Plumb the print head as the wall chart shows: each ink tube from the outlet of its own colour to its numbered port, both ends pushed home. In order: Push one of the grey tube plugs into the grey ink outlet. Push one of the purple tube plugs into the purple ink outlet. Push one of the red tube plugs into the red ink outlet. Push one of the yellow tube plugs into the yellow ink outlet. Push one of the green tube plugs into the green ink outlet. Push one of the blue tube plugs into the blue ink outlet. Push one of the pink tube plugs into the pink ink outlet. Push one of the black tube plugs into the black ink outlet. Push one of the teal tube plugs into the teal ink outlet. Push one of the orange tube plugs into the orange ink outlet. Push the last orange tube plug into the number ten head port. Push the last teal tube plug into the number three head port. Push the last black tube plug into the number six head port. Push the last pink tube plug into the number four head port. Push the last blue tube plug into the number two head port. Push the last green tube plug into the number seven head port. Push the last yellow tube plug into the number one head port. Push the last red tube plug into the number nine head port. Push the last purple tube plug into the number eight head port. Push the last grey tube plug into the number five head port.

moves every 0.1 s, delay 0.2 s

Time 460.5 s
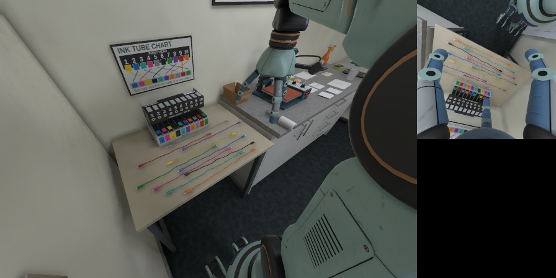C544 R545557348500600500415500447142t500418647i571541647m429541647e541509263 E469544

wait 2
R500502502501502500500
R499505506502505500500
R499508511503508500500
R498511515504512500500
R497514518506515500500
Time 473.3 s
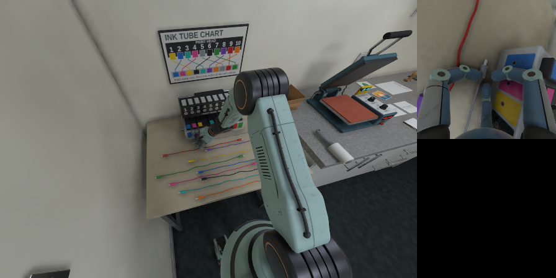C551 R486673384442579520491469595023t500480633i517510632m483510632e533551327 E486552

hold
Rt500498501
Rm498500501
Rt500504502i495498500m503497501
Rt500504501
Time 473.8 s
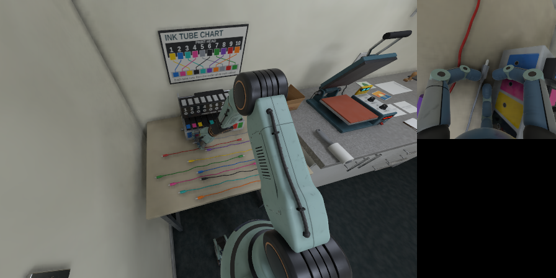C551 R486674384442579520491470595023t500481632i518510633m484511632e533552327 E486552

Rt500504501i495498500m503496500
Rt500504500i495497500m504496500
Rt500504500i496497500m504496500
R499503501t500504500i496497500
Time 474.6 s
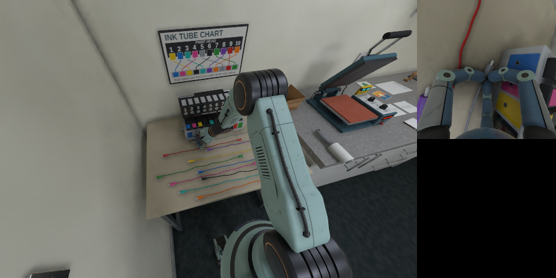C551 R486674384442579520491469595007t500487633i510505633m491507633e533552327 E486552

hold
R499500501
R499497501
R499493501
R500491500t500504497i496498498m506496495
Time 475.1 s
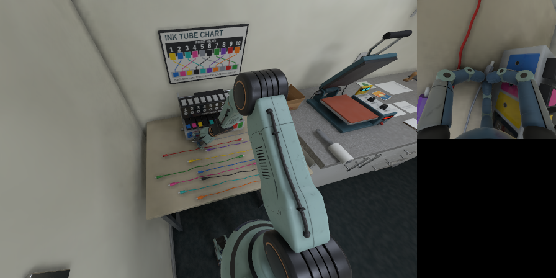C551 R486673384442579520491469595004t500489632i507504631m491506633e533551327 E486552

R500492499t500504498i496498498m506496496
R500493500
Rt500505497i495497497m507495495
R500499500t500506496i494497496m508494493
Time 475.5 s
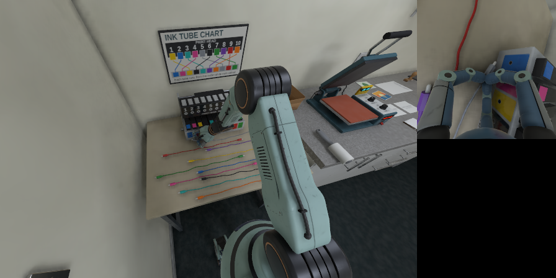C551 R486669384442579520491469595001t500490632i505503630m492506632e533549326 E486552

Rt500507496m509494493
Rt500507495i493496495m510493492
R502500500
R509500502
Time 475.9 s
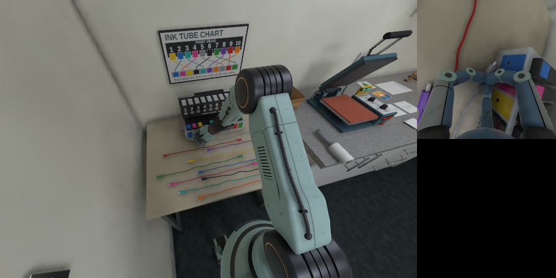C551 R486669384442579520491469595001t500490632i505503630m492506633e533549325 E486552

R518499503
R526496498500501500500
R530493491500503500500
R529489484500509501500
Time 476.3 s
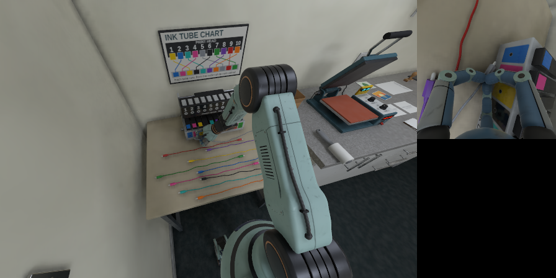C551 R493669384442579521492469595001t500490632i505503630m492506633e537547325 E486552

R526488480501515501500t500508495i492496494m511493491
R524488479501518501500m510493492
R524488479500518501500m511493491
R523489479500517501500
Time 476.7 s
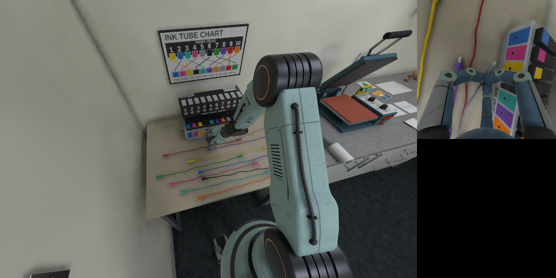C551 R506663376447577535515468594001t500490632i505503630m492506633e543538319 E486552

R523489480501518501500m510493492
R525489482501518501500
R527490485501518501500
R529494492501518501500
